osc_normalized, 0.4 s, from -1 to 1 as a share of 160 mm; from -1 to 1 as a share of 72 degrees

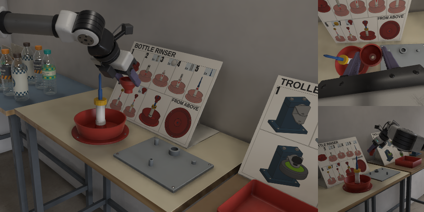R 684 262 1021, 59 37 -72, 53 -85 0, 52. Base. Camera 372 -564 1287, 42 83 -36, 90 -43 5

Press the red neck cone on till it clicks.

[-0.179, 0.489, 0.212, 0.003, -0.002, 0.122, 0.26, 0.000, 0.000, 0.000]
